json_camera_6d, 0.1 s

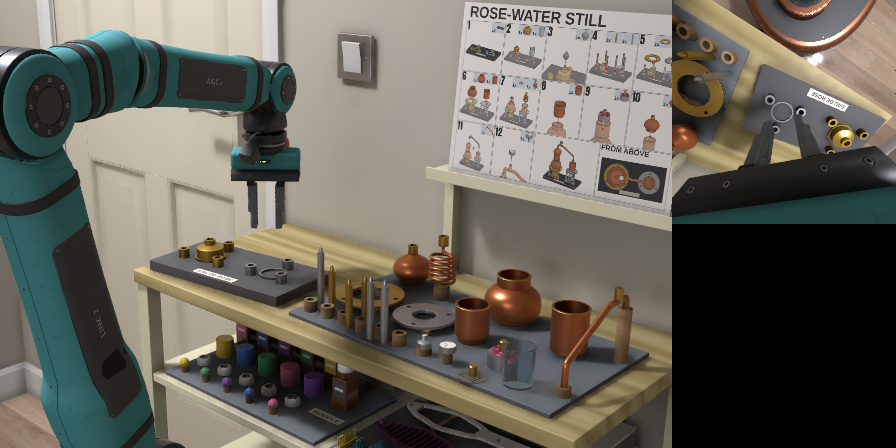R -116 -6 1619, -1 95 30, -100 -1 1, 30. Camera 598, 0 -96 -29
{"arm": {"position": [-0.116, -0.006, 1.619], "rotation": [-0.011, 0.304, -0.953, -1.000, -0.012, 0.008], "gripper": 0.030}}

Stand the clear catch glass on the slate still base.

{"arm": {"position": [-0.066, 0.000, 1.569], "rotation": [-0.011, 0.299, -0.954, -1.000, -0.004, 0.011], "gripper": 0.030}}
